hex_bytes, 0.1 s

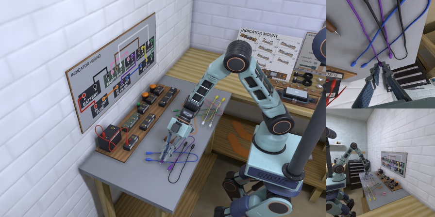R 10 961 819, -45 71 -53, 78 2 -63, 11. Base. Camera 1009, 0 63 77, 100 0 0

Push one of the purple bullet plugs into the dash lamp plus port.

7307F57308008647A7FFE800800800
